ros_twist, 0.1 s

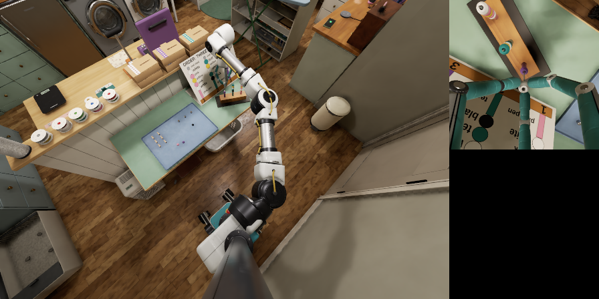R 695 -543 176, 0 0 -100, -2 100 0, 12, tips 0 -12 199, 10 6 199, -11 7 199. Base. Camera 129 -47 952, 27 -23 -93, -66 -75 0

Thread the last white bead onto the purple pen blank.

twist: {linear: {x: -0.009, y: 0.002, z: -0.083}, angular: {x: 0.00, y: 0.00, z: 0.00}}
gripper: {position: 0.000}
thumb: {thumb_x: 0.000, thumb_y: 0.000, thumb_z: 0.000}
index: {index_x: -0.017, index_y: -0.006, index_z: -0.011}
middle: {middle_x: 0.000, middle_y: 0.000, middle_z: 0.000}
cmd_vel: {linear: {x: 0.000, y: 0.000}, angular: {z: 0.00}}
